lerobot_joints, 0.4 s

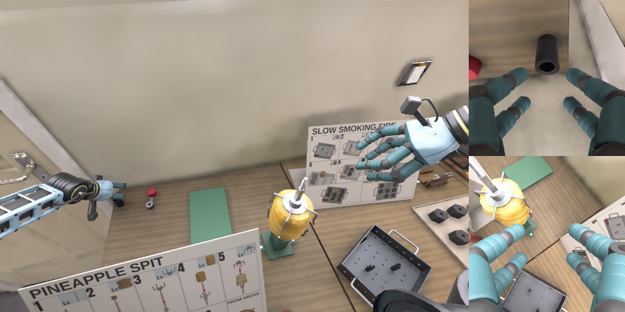R joints 63 122 -58 126 135 -65 36, 347 -363 369, 34 48 -81, 82 -58 0, 45, tips 19 -31 131, 19 31 131, -19 31 131, -19 -31 131. L joints 71 49 -103 72 -108 32 116, 618 325 63, 49 -8 -87, 16 99 0, 38, tips 18 27 131, 19 -27 131, -19 -27 131, -19 27 131. Torso joints 808. Base. Head -13 47. Camera 131 -18 688, 67 -15 -73, -22 -98 0
{"right_j1.pos": 62.9, "right_j2.pos": 122.3, "right_j3.pos": -58.0, "right_j4.pos": 126.0, "right_j5.pos": 134.7, "right_j6.pos": -65.1, "right_j7.pos": 36.0, "right_grip.pos": 40, "right_thumb_x.pos": 18.6, "right_thumb_y.pos": -30.6, "right_thumb_z.pos": 131.1, "right_index_x.pos": 18.6, "right_index_y.pos": 30.5, "right_index_z.pos": 131.1, "right_middle_x.pos": -18.6, "right_middle_y.pos": 30.8, "right_middle_z.pos": 131.1, "right_ring_x.pos": -18.6, "right_ring_y.pos": -31.1, "right_ring_z.pos": 130.9, "left_j1.pos": 71.4, "left_j2.pos": 49.4, "left_j3.pos": -103.3, "left_j4.pos": 71.7, "left_j5.pos": -108.4, "left_j6.pos": 32.1, "left_j7.pos": 116.3, "left_grip.pos": 34, "left_thumb_x.pos": 18.5, "left_thumb_y.pos": 27.3, "left_thumb_z.pos": 131.0, "left_index_x.pos": 18.6, "left_index_y.pos": -27.1, "left_index_z.pos": 131.3, "left_middle_x.pos": -18.6, "left_middle_y.pos": -26.9, "left_middle_z.pos": 131.0, "left_ring_x.pos": -18.6, "left_ring_y.pos": 27.5, "left_ring_z.pos": 131.3, "t1.pos": 808.0, "forward.pos": 0.0, "left.pos": 0.0, "turn_left.pos": 0.0, "pan.pos": -12.6, "tilt.pos": 46.8}

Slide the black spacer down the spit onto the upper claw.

{"right_j1.pos": 63.0, "right_j2.pos": 122.4, "right_j3.pos": -58.0, "right_j4.pos": 126.0, "right_j5.pos": 134.7, "right_j6.pos": -65.1, "right_j7.pos": 36.0, "right_grip.pos": 40, "right_thumb_x.pos": 18.6, "right_thumb_y.pos": -30.9, "right_thumb_z.pos": 131.7, "right_index_x.pos": 18.6, "right_index_y.pos": 30.9, "right_index_z.pos": 131.1, "right_middle_x.pos": -18.6, "right_middle_y.pos": 31.2, "right_middle_z.pos": 130.7, "right_ring_x.pos": -18.6, "right_ring_y.pos": -31.5, "right_ring_z.pos": 131.3, "left_j1.pos": 68.9, "left_j2.pos": 47.2, "left_j3.pos": -103.1, "left_j4.pos": 67.9, "left_j5.pos": -107.5, "left_j6.pos": 29.7, "left_j7.pos": 114.9, "left_grip.pos": 34, "left_thumb_x.pos": 18.4, "left_thumb_y.pos": 27.3, "left_thumb_z.pos": 131.1, "left_index_x.pos": 18.6, "left_index_y.pos": -27.2, "left_index_z.pos": 131.3, "left_middle_x.pos": -18.6, "left_middle_y.pos": -27.2, "left_middle_z.pos": 131.1, "left_ring_x.pos": -18.6, "left_ring_y.pos": 27.8, "left_ring_z.pos": 131.3, "t1.pos": 808.0, "forward.pos": -0.1, "left.pos": 0.1, "turn_left.pos": 0.0, "pan.pos": -12.5, "tilt.pos": 46.8}
